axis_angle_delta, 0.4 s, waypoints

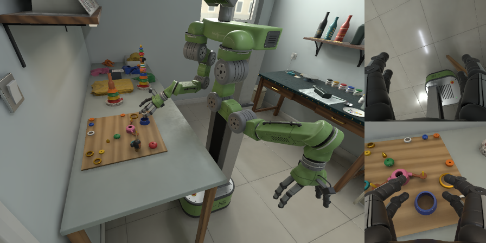R 439 -134 101, 80 -14 -58, -17 -99 1, 67, tips 18 -41 147, 18 42 146, -18 41 147, -18 -41 146. L 28 660 124, -2 19 -98, 93 -36 -9, 126, tips 18 74 147, 18 -74 147, -18 -74 147, -18 74 147. Base. Camera 556 833 664, -31 -77 -56, -94 35 4

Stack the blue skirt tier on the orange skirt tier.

right position: 0.1 0.0 -3.7; rotation: 0.57 -0.50 0.65 0.8; gripper: 6.7; thumb: 0.0 0.0 0.0; index: 0.0 0.0 0.0; middle: 0.0 0.0 0.0; ring: 0.0 0.0 0.0
left position: 0.0 0.0 0.0; rotation: 0.90 0.43 0.03 0.1
base: 0.0 0.0 0.0
